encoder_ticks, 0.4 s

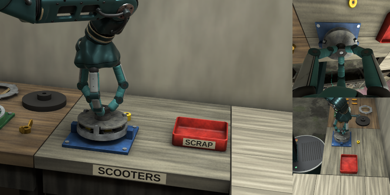R joints 61 37 51 30 -98 73, 347 -406 76, -10 -11 -99, -66 -74 15, 24, tips 0 -20 151, 18 10 151, -17 10 151. Torso joints 793. Base. Camera -639 -407 489, 93 -9 -37, -8 -100 5
2739,2471,2631,2390,932,2877,24,0,-20,151,18,10,151,-17,10,151,793,0,0,2048

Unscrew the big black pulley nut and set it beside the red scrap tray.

2712,2560,2458,2174,788,2283,8,0,-8,145,2,1,142,-2,1,142,793,0,0,2048
